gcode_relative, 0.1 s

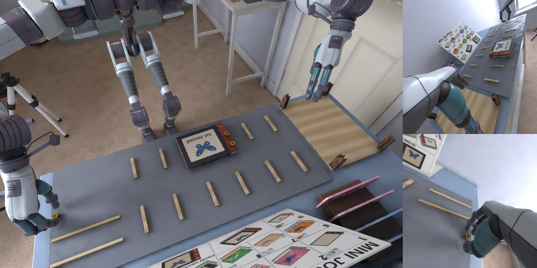R 771 -424 836, -1 -1 -100, 95 -31 -1, 26, tips 21 35 153, 34 81 155, 9 81 154. L 732 490 941, -1 0 -100, -72 69 0, 119, tips 22 14 152, 30 -130 154, 6 -130 154. Base. Camera 1129 -100 1449, -56 23 -80, 41 91 -3

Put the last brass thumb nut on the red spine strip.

T1 G91 G1 X0.0 Y0.1 Z-2.7 A0.0 B0.0 C0.0 S25.7
